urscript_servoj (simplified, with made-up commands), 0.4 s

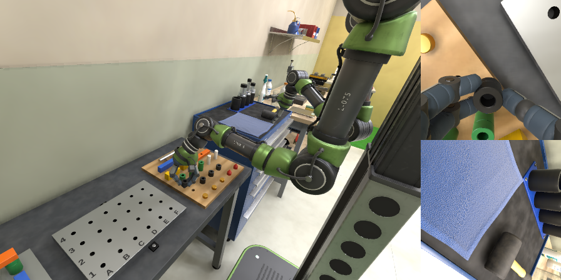R joints 30 -20 136 0 -108 0, 382 -395 1094, 65 -37 -67, 58 -34 74, 126, tips 0 -75 146, 12 74 147, -12 74 147. L joints -4 -8 101 -33 -71 -122, 456 252 926, -1 -1 -100, 64 77 -1, 16, tips 0 16 145, 12 -17 147, -12 -17 147. Torso joints 802. Base. Camera 80 728 1439, 45 -76 -47, -82 -56 11
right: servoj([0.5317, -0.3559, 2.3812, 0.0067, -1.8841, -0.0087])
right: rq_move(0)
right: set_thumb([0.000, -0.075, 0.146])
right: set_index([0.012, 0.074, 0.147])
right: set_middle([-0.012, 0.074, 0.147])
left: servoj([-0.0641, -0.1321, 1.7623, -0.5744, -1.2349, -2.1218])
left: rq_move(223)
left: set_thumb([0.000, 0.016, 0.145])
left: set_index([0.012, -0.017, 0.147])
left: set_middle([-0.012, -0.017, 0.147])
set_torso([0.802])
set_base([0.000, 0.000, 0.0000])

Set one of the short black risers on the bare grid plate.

left: servoj([0.2109, 0.0466, 1.5757, -0.5598, -1.2151, -2.1465])
left: rq_move(253)
left: set_thumb([0.000, 0.006, 0.141])
left: set_index([0.012, -0.009, 0.143])
left: set_middle([-0.012, -0.008, 0.144])
set_base([0.000, 0.000, -0.0001])
